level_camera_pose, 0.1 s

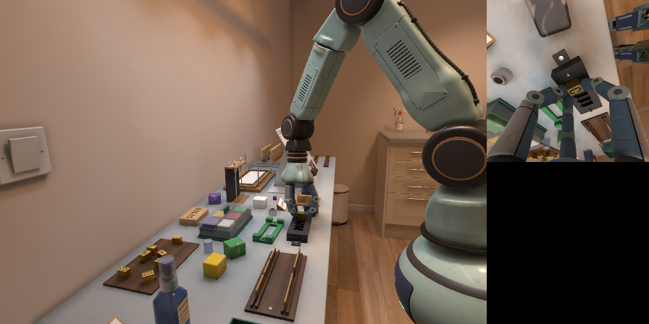R 147 322 778, -4 99 -15, 22 -14 -97, 16, tips 0 -8 147, 27 15 147, -7 4 147. Base. Camera 369, -1 20 98, 100 4 0
R537581445496599485522486403016t500500500i500500500m500500500 B500500500

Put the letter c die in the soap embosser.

R537581444496599485522486403001t500505498i489493496m507499497
